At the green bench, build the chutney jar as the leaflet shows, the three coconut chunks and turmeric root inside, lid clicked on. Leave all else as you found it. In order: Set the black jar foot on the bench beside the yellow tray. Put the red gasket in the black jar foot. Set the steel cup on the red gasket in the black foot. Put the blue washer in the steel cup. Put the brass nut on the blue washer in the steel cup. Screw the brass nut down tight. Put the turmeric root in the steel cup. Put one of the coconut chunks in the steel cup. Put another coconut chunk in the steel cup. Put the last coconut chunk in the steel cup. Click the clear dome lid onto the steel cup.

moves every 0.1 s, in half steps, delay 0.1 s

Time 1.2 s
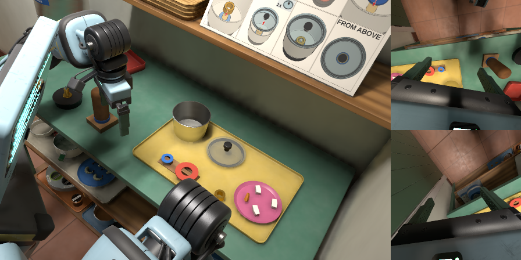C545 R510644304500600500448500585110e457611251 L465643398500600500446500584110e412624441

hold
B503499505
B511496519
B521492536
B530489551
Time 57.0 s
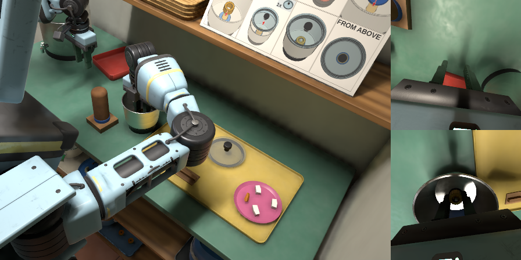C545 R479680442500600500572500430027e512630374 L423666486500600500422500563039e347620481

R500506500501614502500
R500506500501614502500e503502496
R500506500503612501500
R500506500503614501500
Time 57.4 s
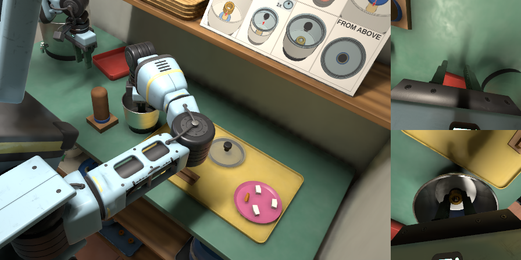C545 R479680442500600499495499400027e512631374 L423667486500600500422500563039e347620481

R500506500503614501500e502504499
R500506500501614502500
R500506500503614501500
R500506500502612499500e501504497
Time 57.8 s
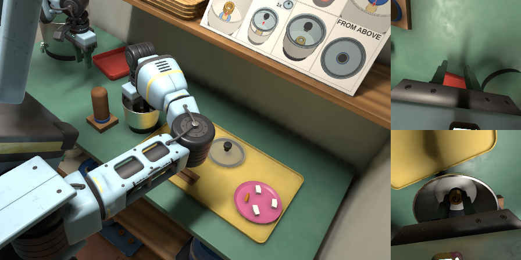C545 R479680442500600499421500439027e512631374 L423667486500600500422500563039e347620481

R500506500503614501500
R500506500503614501500
R500506500501614502500e502504499
R500506500501612502500
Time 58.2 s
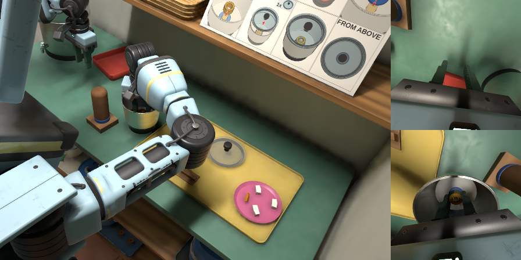C545 R479681442500600500402500519027e512632374 L423667486500600500422500563039e347620481

R500506500503614501500
R500506500503614501500e501506497
R500506500501612502500
R500506500501614502500
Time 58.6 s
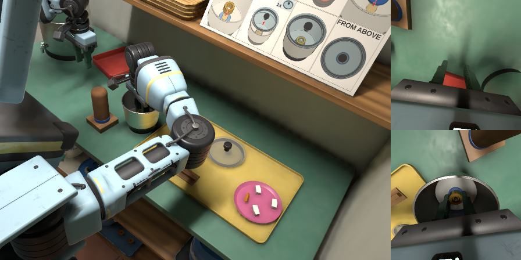C545 R479681442500600500450500587027e512633374 L423666486500600500422500563039e347620481

R500506500503614501500e502504499
R500504500503614501500
R500502500503612501500
R500500500503612501512
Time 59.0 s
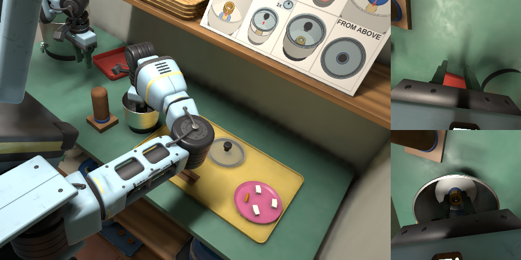C545 R479681442500600499532501595027e512633374 L423667486500600500422500563039e347620481

R500498500503580501500e503502496
R500498500503534501500
hold
hold
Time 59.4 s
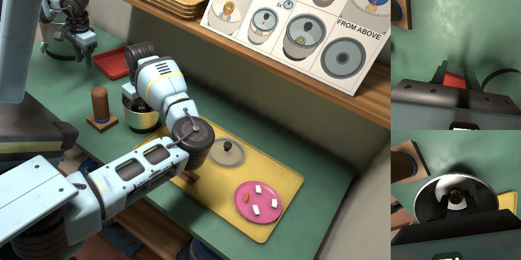C545 R479680442500600500572500570039e512634374 L423666486500600500422500563039e347620481

R500502500500466500500
R500500500499420498500
R500500500499394498500e499492503
R500500500499386498500
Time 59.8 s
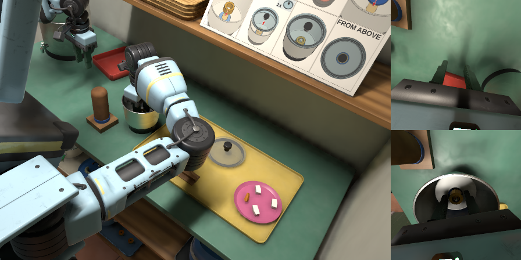C545 R479680442500600500540500592039e512634374 L423667486500600500422500563039e347620481

R500500500497386499500
R500500500498386501500e500494500
R500500500500388500500
R500500500499388498500
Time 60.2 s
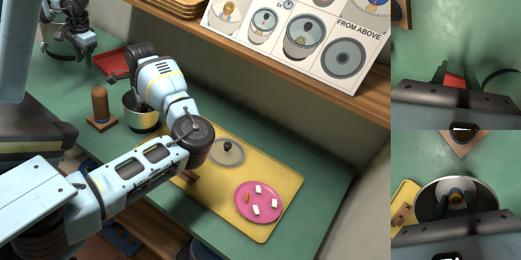C545 R479680442500600500457500590039e512633374 L423666486500600500422500563039e347620481

R500500500499388498500
R500500500499386498500e499494503
R500500500497386499500
R500500500498386501500
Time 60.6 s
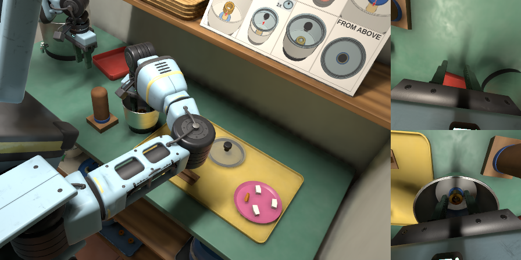C545 R479680442500600500404500527039e512632374 L423667486500600500422500563039e347620481

R500500500500386500500e502494499
R500500500499386498500
R500500500499386498500
R500500500500388500500
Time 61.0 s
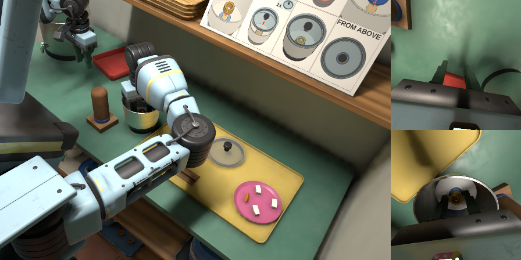C545 R479680442500600500417500445039e512631374 L423667486500600500422500563039e347620481

R500500500500388500500e503494496
R500500500499388498500
R500500500499386498500
R500502500497386499500
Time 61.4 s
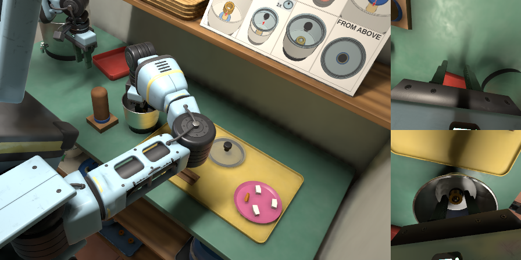C545 R479680442500600500487500401039e512631374 L423666486500600500422500563039e347620481

R500500500499386498500e500494500
R500500500499386498500
R500500500499386498500
R500500500498386501500
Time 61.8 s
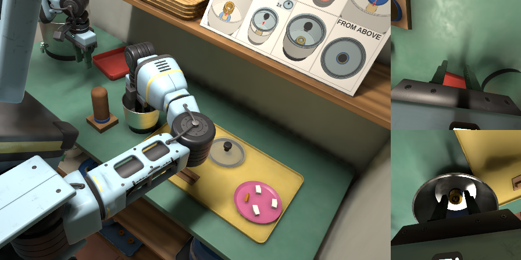C545 R479680442500600500566500425039e512630374 L423666486500600500422500563039e347620481

R500500500498388501500e503494496
R500500500500388500500
R500500500499386498500
R500500500499408498481
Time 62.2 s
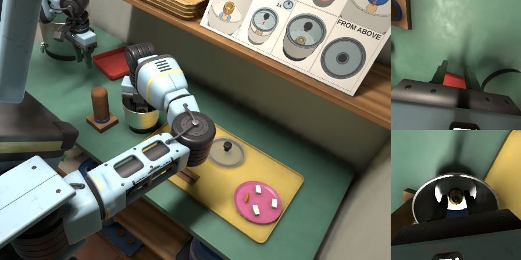C545 R479680442500600500600500501039e512630374 L423667486500600500422500563039e347620481

R500500500500454500500
hold
hold
R500500500500500500500
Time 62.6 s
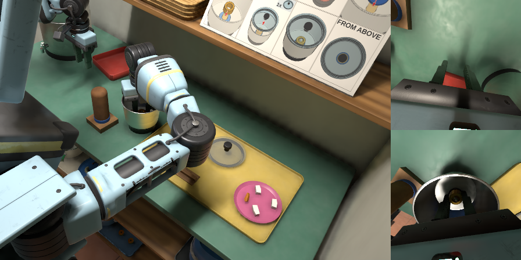C545 R479681442500600500595500531027e512631374 L423667486500600500422500563039e347620481

hold
R500500500500500500490
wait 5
R500502500500548500500e500496500
R500506500501594502500
R500506500501610502500
R501506502501614502500e500502500
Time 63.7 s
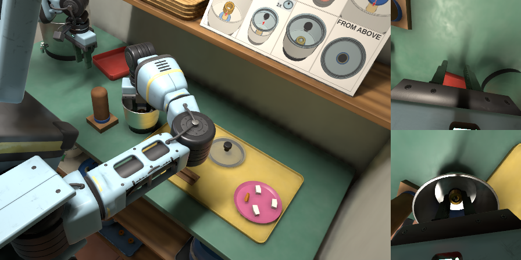C545 R479681442500600500600500497027e512630374 L423666486500600500422500563039e347620481

R501506502501614502500
R500506500503614501500
R500506500503614501500e502504499
R500506500501614502500
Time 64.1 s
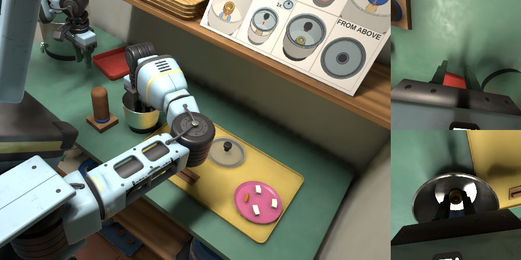C545 R479681442500600500564500423027e512631374 L423667486500600500422500563039e347620481

R500506500501614502500
R500506500503614501500e503504496
R500506500503614501500
R500506500503614501500
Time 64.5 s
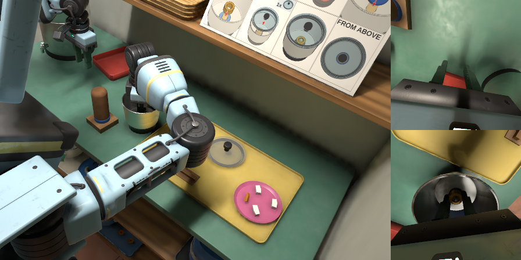C545 R479681442500600500484500401027e512631374 L423666486500600500422500563039e347620481

R500506500503614501500e503506496
R500506500504614503500
R500506500503614501500
R500506500503614501500e503504496
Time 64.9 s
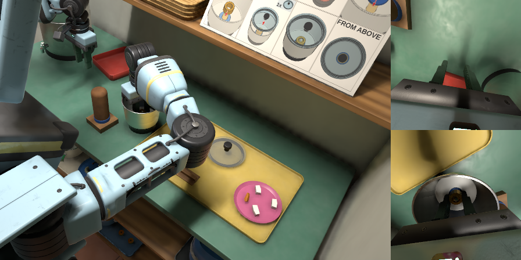C545 R479681442500600500415500447027e512632374 L423667486500600500422500563039e347620481

R500506500503612501500
R500506500503612501500
R500506500501614502500e500504500
R500506500501614502500
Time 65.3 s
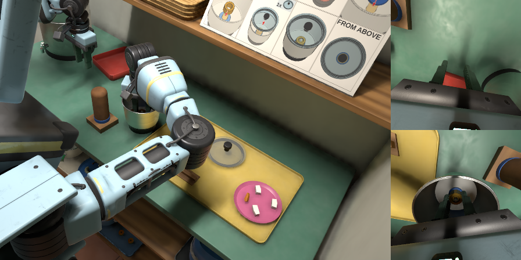C545 R479681442500600500404500529027e512633374 L423667486500600500422500563039e347620481

R497506499503614501500
R498506501503614501500e500508500
R498506501501614502500
R500506500504614503500
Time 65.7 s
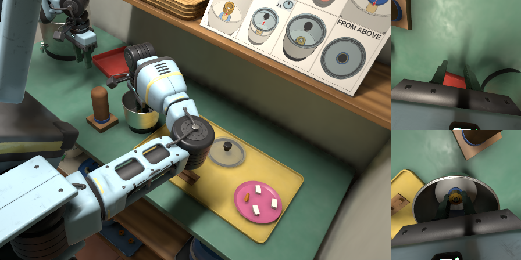C545 R479681442501600500459501591027e512633374 L423667486500600500422500563039e347620481

R500504500504614503500e503506496
R498502501504614503500
R498500501503612501512
R498498501503580501500
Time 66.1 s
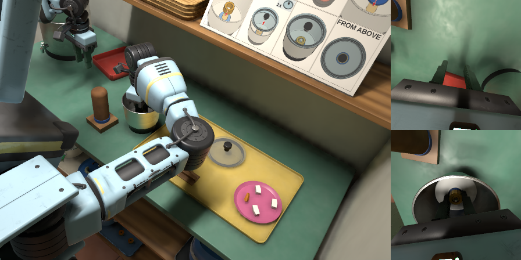C545 R479681442501600499542500591027e512635374 L423666486500600500422500563039e347620481

R501498502503534501500
R500500500
hold
R500500500500466500500e502492499
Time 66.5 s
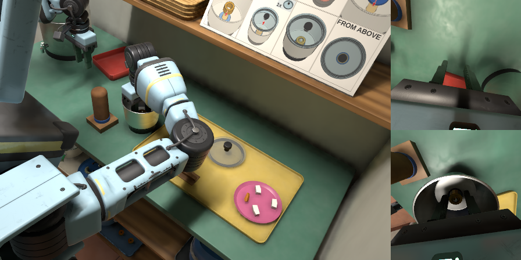C545 R479681442500600500572500570039e512636374 L423667486500600500422500563039e347620481

R500500500500422500500
R502500499499396498500
R500500500499390498500e502492499
R500500500499390498500
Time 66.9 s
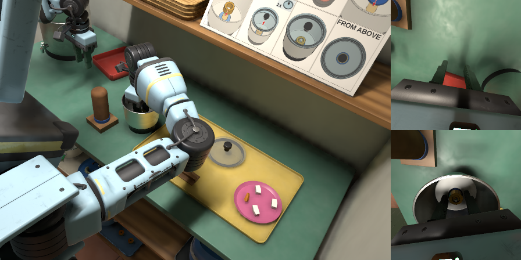C545 R479681442500600500531500595039e512635374 L423667486500600500422500563039e347620481

R500500500497390499500
R500500500497390499500
R500500500500390500500e502492499
R500500500500390500500
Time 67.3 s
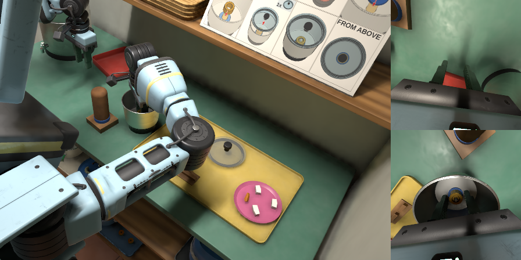C545 R479681442500600500451500587039e512634374 L423667486500600500422500563039e347620481

R500500500499390498500
R498500501499390498500
R500500500499390498500e499492503
R500500500499390498500
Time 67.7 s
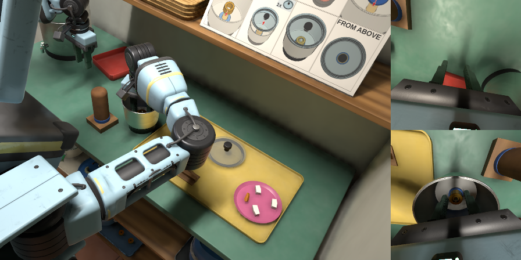C545 R479681442500600501403500522039e512633374 L423667486500600500422500563039e347620481

R500500500499390498500
R500500500499390498500
R500500500499390498500e500492500
R500500500497390499500
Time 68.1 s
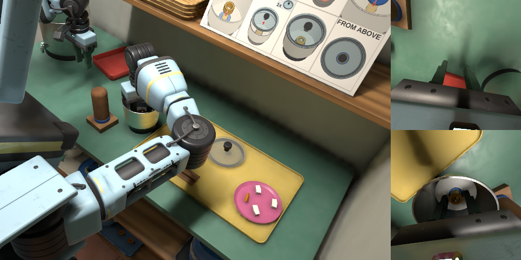C545 R479681442500600501418500443039e512633374 L423667486500600500422500563039e347620481

R500500500497390499500
R500502500499390498500
R500500500500390500500e502494499
R500500500500388500500
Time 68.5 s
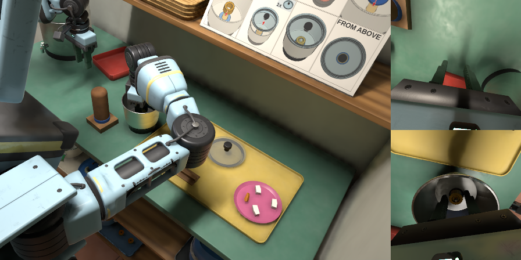C545 R479681442500600500486500401039e512632374 L423667486500600500422500563039e347620481

R502500499499390498500
R500500500499390498500
R500500500499390498500e500494500
R500500500499390498500
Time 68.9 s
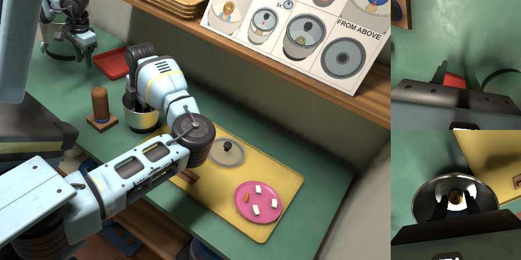C545 R479681442500600500564500423039e512631374 L423667486500600500422500563039e347620481

R500500500500392500481
R500500500500422500500
R500500500500466500500
R500500500
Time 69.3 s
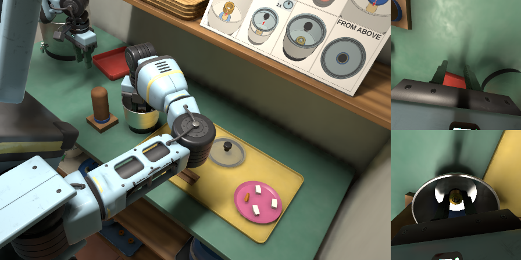C545 R479681442500600500599500486029e512631374 L423667486500600500422500563039e347620481

hold
hold
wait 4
R500504500500550500500e500496500
R500506500500598500500
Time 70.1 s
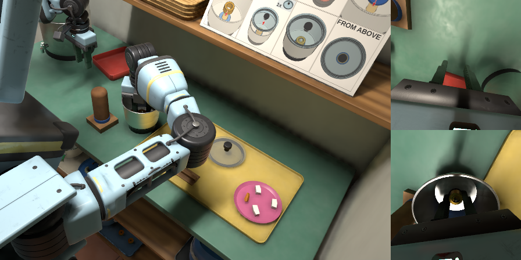C545 R479681442500600500599500489029e512631374 L423667486500600500422500563039e347620481

R500508500500614500500
R500510500501616502500e500506500
R500512500503618501500e503504496
R500516500503618501500e503508496
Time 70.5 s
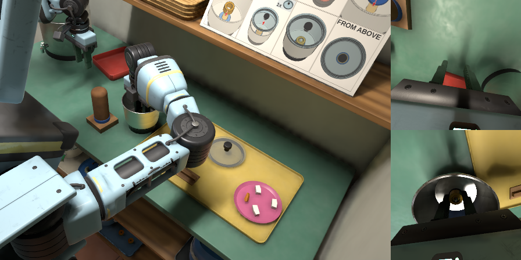C545 R479681442500600500562500422029e512631374 L423666486500600500422500563039e347620481

R500516500501618502500e500512500
R500518500499618503500e500512500
R500518500501616502500e500512500
R500516500501616502500e501512497
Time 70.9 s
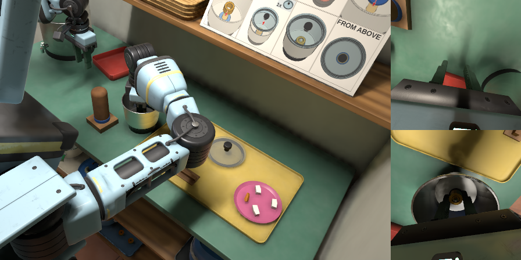C545 R479681442500600500479500402029e512632374 L423667486500600500422500563039e347620481

R500516500501618502500e501512497
R500514500501618502500e500512500
R500514500501618502500e500512500
R500512500500618500500e498510501
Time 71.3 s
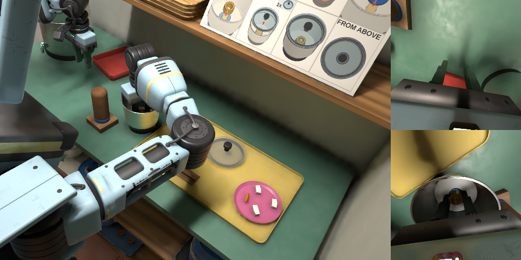C545 R479682442500600500412500453029e512633374 L423667486500600500422500563039e347620481

R500510500502618499490e501508497
R502510499502618499490e501510497
R501510502502618499490e501510497
R501510502502618499500e500510500
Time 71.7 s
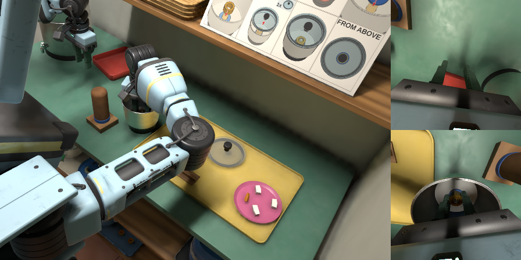C545 R479682442500600499407500538027e512634374 L423666486500600500422500563039e347620481

R501510502502618499500e500510500
R500510500502610499500e501510497
R500510500502568499500
R500510500502526499500
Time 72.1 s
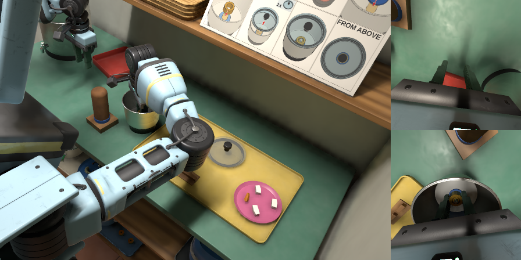C545 R479682442500600499467501594027e512635374 L423666486500600500422500563039e347620481

hold
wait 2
R501504502
R501500502500500500513
hold
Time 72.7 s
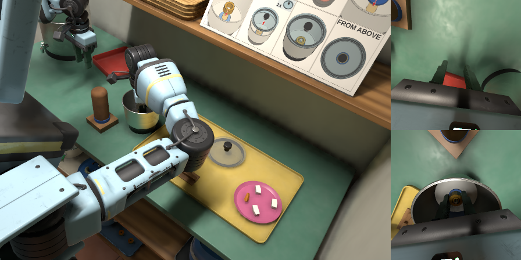C545 R479682442500600499478501598027e512635374 L423667486500600500422500563039e347620481

R500500500
hold
R500496500
R500472500500492500500
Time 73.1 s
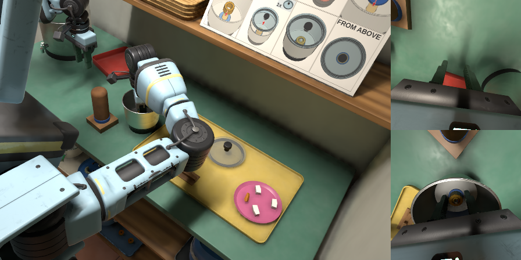C545 R479682442500600499478501597040e512635374 L423666486500600500422500563039e347620481

R502442499499482498500
R506416494499472498500
R516408487500466500496e509440488
R543430465500468500500e529438461
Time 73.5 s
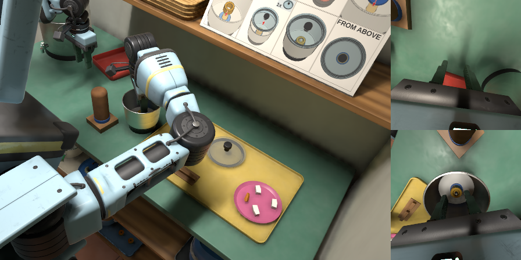C545 R479671442501600499466501594040e512630374 L423667486500600500422500563039e347620481

R567462443499470498497e545454437
R582488432498474501500e553484418
R585502430498476501500e551506415
R585512430500478500500e545512416 Le499496498
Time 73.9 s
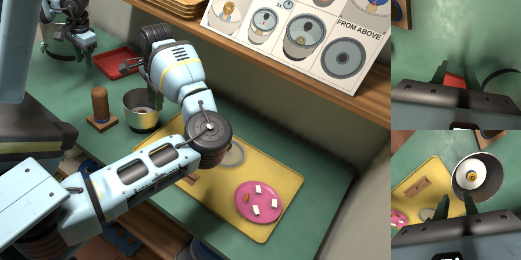C545 R492660431501600500445500584033e520620362 L423667486500600500422500563039e347620481

R584516429500478500500
R585516430498478501500
R585520430497478499500
R583520431499480498500
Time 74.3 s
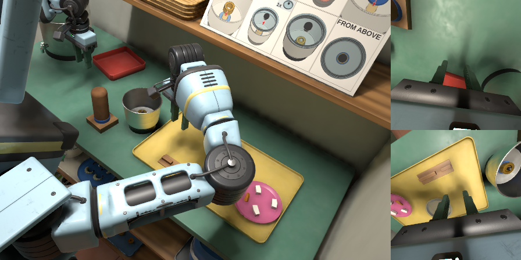C545 R511663415500600500432500573033e529624343 L423666486500600500422500563039e346619481

R583522431500480500500e515510419
R583520431500478500500e510506422
R583520431498478501500e505508426
R585522430498478501500e502510433
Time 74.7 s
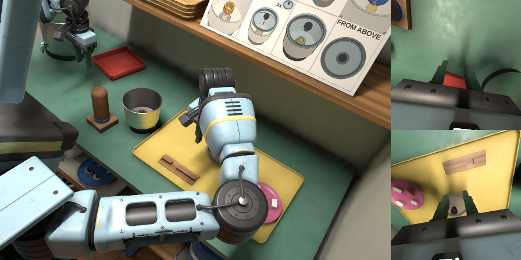C545 R529668400500600501421500561033e533626325 L423666486500600500422500563039e346619481

R585520430500478500500e498508435
R582520432499478498500
R579520436499478498500
R565516448500482500500
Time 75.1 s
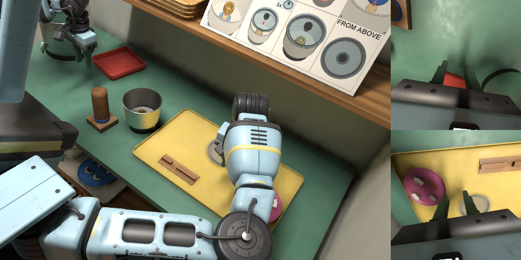C545 R547672385500600500412500547033e533628311 L423666486500600500422500563039e346619481

R548510462500488500500
R525506479
hold
hold
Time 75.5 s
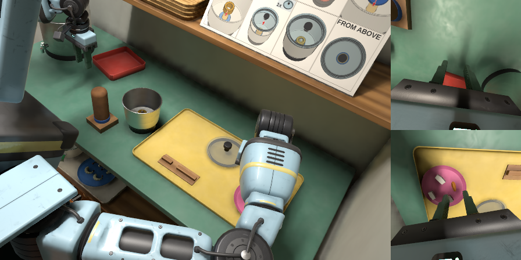C545 R558675376500600500408500538033e532630305 L423667486500600500422500563039e346619481

hold
hold
R501518497500500500497
R502540495500500500496
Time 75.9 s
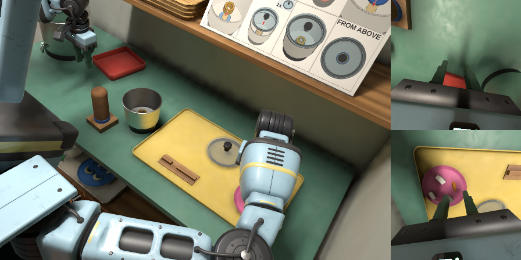C545 R558675376500600500408500539033e532630305 L423667486500600500422500563039e346619481

R501554493500500500497
R502554495
R502542495500502500497
R501528497e500500496
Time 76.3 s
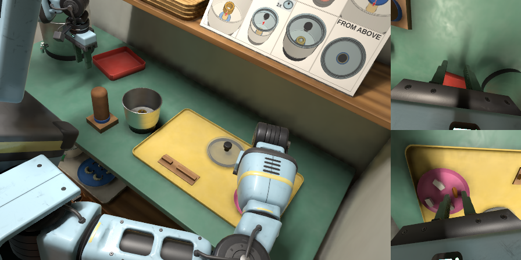C545 R558685375500600500408500538027e532633303 L423667486500600500422500563039e347619481

R500514500500500500497
hold
hold
R500500500500500500497
